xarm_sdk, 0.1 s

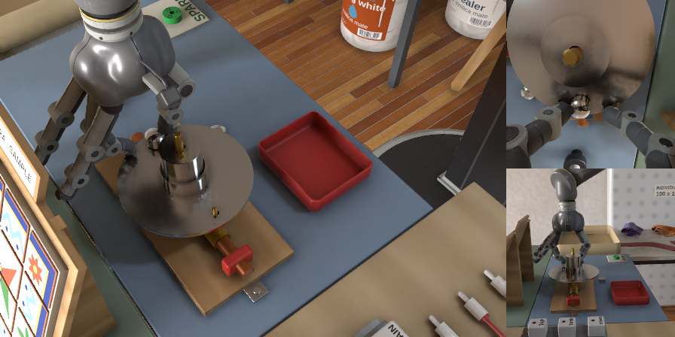R 717 -169 946, -1 0 -100, 100 -1 -1, 37, tips 0 -36 177, 30 118 162, 0 25 178, -30 124 157. Camera 890 298 1515, -36 -47 -80, -80 60 0
arm.set_servo_cartesian([716.9, -169.1, 945.6, -179.6, -0.1, 89.4])
arm.set_gripper_position(208)
arm.move_thumb(0.0, -35.7, 177.5)
arm.move_index(30.3, 118.3, 162.5)
arm.move_middle(0.0, 24.8, 177.7)
arm.move_ring(-30.3, 124.4, 157.1)

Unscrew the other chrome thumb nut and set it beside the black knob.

arm.set_servo_cartesian([720.2, -182.3, 944.5, -180.1, 0.1, 89.8])
arm.set_gripper_position(148)
arm.move_thumb(0.0, -23.5, 174.4)
arm.move_index(30.3, 123.5, 157.2)
arm.move_middle(0.0, 24.7, 177.9)
arm.move_ring(-30.3, 124.0, 157.7)
